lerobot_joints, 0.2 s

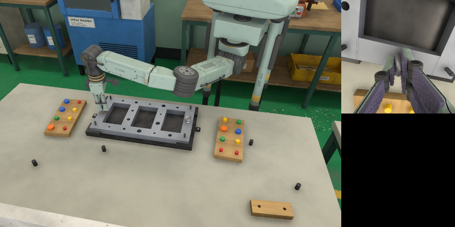R joints 7 100 84 73 82 99 159, 665 -422 67, 0 0 -100, 86 51 0, 7. Torso joints 572. Base. Camera 1320 262 806, -67 -35 -66, -47 88 1
{"j1.pos": 6.7, "j2.pos": 99.6, "j3.pos": 83.8, "j4.pos": 72.9, "j5.pos": 82.3, "j6.pos": 98.5, "j7.pos": 158.8, "grip.pos": 6, "t1.pos": 571.9, "forward.pos": 0.0, "left.pos": 0.0, "turn_left.pos": 0.0}

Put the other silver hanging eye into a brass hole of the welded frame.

{"j1.pos": 6.7, "j2.pos": 99.6, "j3.pos": 83.9, "j4.pos": 73.0, "j5.pos": 82.4, "j6.pos": 98.5, "j7.pos": 159.0, "grip.pos": 0, "t1.pos": 571.8, "forward.pos": -0.1, "left.pos": -0.1, "turn_left.pos": 0.0}
